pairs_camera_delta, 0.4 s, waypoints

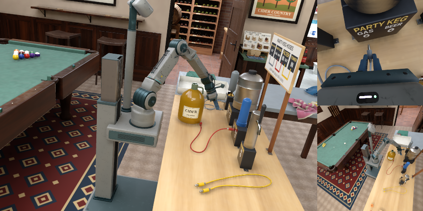R 423 14 1957, 38 89 25, -26 36 -90, 15. Base. Camera 797, 11 -91 -39

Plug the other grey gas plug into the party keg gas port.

position x=+7 y=+9 z=+6 rotation rx=+0.3 ry=-3.6 rz=-1.5 grip=-15 | base forward=+0 left=+0 turn_left=+0.0
